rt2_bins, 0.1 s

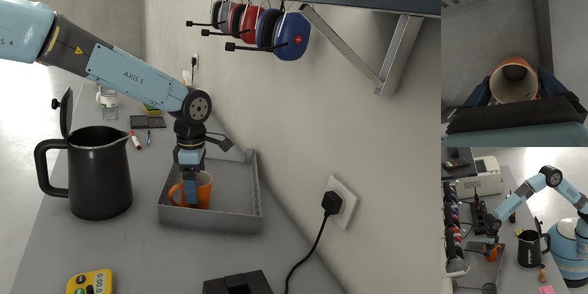R 338 -745 72, -6 -13 -99, -92 40 0, 94. Camera -256 -581 518, 83 -31 -46, -30 -95 10

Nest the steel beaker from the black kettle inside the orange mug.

0 127 128 141 128 128 128 0
